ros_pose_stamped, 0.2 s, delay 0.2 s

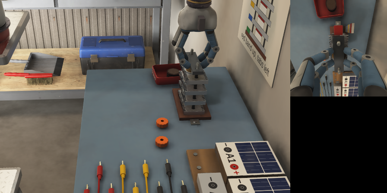R 828 -189 988, 1 0 -100, 100 1 1, 24, tips 19 -19 146, 18 20 146, -18 20 146, -18 -19 146. Camera 630 -1082 1455, 7 84 -54, 100 -7 1
pose: {position: {x: 0.8277, y: -0.1895, z: 0.9879}, orientation: {x: 0.704, y: 0.711, z: 0.002, w: 0.004}}
gripper: {position: 0.0237}
thumb: {thumb_x: 0.0185, thumb_y: -0.0193, thumb_z: 0.1462}
index: {index_x: 0.0184, index_y: 0.0203, index_z: 0.1461}
middle: {middle_x: -0.0184, middle_y: 0.0203, middle_z: 0.1461}
ring: {ring_x: -0.0184, ring_y: -0.0193, ring_z: 0.1460}

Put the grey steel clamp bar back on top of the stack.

pose: {position: {x: 0.8275, y: -0.1899, z: 1.0022}, orientation: {x: 0.704, y: 0.711, z: 0.002, w: 0.004}}
gripper: {position: 0.0326}
thumb: {thumb_x: 0.0185, thumb_y: -0.0258, thumb_z: 0.1464}
index: {index_x: 0.0184, index_y: 0.0263, index_z: 0.1463}
middle: {middle_x: -0.0184, middle_y: 0.0262, middle_z: 0.1463}
ring: {ring_x: -0.0184, ring_y: -0.0258, ring_z: 0.1461}
